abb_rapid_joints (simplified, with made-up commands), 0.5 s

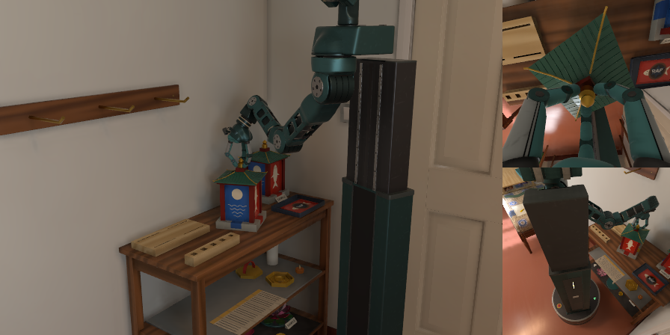R joints 94 45 74 40 -104 117, 114 -531 256, -1 0 -100, -96 27 1, 26, tips 0 -20 150, 20 11 151, -19 11 151. Torso joints 757. Base. Camera 1048 1234 782, -47 -84 -26, -87 49 -1
MoveAbsJ [93.7,44.8,73.6,40.1,-104.2,117.0], v10, fine, tool0;
g_MoveTo 26.2;
Set_thumb [0.0,-20.1,150.4];
Set_index [19.7,11.4,150.9];
Set_middle [-18.5,10.7,151.3];
Set_torso [756.6];
Set_base [0.0,0.0,0.0];

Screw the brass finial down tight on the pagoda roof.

MoveAbsJ [94.0,48.7,65.5,43.5,-111.1,103.0], v80, fine, tool0;
g_MoveTo 26.1;
Set_thumb [0.0,-20.1,150.3];
Set_index [19.2,11.5,150.7];
Set_middle [-18.5,11.1,151.4];
